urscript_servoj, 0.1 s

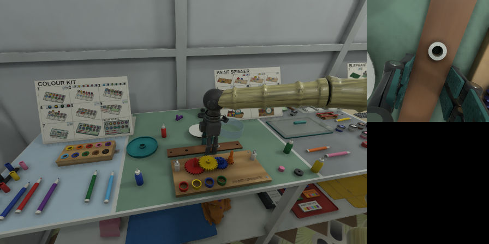R joints 124 53 56 117 -75 -76 -32, 652 -252 819, 0 0 -100, -100 4 0, 47. Torso joints 436. Base. Camera 138 -20 1305, 82 -18 -54, -21 -98 0
servoj([2.1645, 0.9290, 0.9743, 2.0405, -1.3048, -1.3326, -0.5538])
rq_move(147)
set_torso([0.436])
set_base([0.000, 0.000, 0.0000])

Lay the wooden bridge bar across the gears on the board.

servoj([2.1868, 0.9371, 1.0042, 2.0394, -1.2768, -1.3743, -0.5574])
rq_move(170)
set_base([0.000, 0.000, 0.0003])
